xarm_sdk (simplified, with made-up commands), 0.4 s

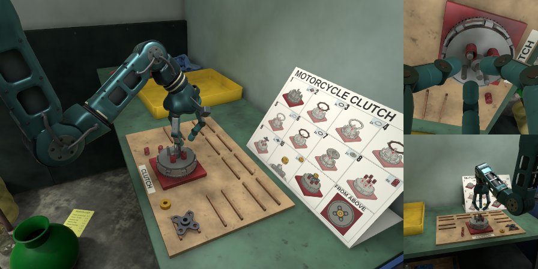R 396 -122 142, 0 0 -100, -65 76 0, 23, tips 0 -20 152, 17 10 153, -17 10 153. Base. Camera -93 -453 546, 73 40 -56, 49 -87 1
arm.set_servo_cartesian([395.7, -122.3, 142.2, 179.9, -0.1, -139.3])
arm.set_gripper_position(132)
arm.move_thumb(0.0, -20.3, 152.4)
arm.move_index(17.0, 9.8, 152.5)
arm.move_middle(-16.8, 9.7, 152.8)
base.move(0.0, 0.0, 0.0)

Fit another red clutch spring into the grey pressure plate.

arm.set_servo_cartesian([394.4, -122.3, 142.8, 179.9, -0.1, -139.3])
arm.set_gripper_position(133)
arm.move_thumb(0.0, -19.7, 152.4)
arm.move_index(17.4, 9.3, 152.5)
arm.move_middle(-17.0, 9.7, 152.8)
base.move(-70.8, 0.0, 0.0)
